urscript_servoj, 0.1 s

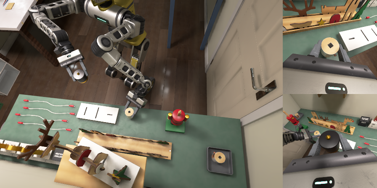R joints 109 9 -89 88 83 -43 32, 489 177 292, 43 71 -55, 85 -52 0, 56. L joints 113 -2 129 115 134 77 46, 475 427 67, 81 -7 -59, -10 -100 -1, 50. Torso joints 326. Base. Camera 621 714 941, -29 -30 -91, -55 83 -10
servoj([1.9076, 0.1598, -1.5509, 1.5371, 1.4454, -0.7523, 0.5540]) # right
rq_move(126) # right
servoj([1.9659, -0.0297, 2.2460, 1.9994, 2.3372, 1.3423, 0.8032]) # left
rq_move(138) # left
set_torso([0.326])
set_base([0.000, 0.000, 0.0000])

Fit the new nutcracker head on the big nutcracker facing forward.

servoj([1.9079, 0.1604, -1.5508, 1.5379, 1.4452, -0.7522, 0.5545]) # right
rq_move(158) # right
servoj([2.0375, -0.0839, 2.1469, 2.0252, 2.0932, 1.4190, 0.8233]) # left
rq_move(172) # left
set_base([0.000, 0.000, 0.0001])
